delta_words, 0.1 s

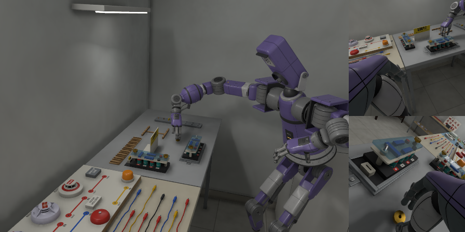R 58 728 1624, 1 100 0, 2 0 -100, 32, tips 15 23 125, 24 71 126, 6 71 125, -10 40 66. L 486 520 999, 10 91 41, 97 0 -25, 96, tips 15 12 123, 21 -106 124, 4 -106 125, -13 -107 122. Base. Camera 1582, 2 35 94, 100 -5 0

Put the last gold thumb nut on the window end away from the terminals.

R down 10 near 1 open 2t500499500i501500500m500501500r500500500 L right 0 B500500500
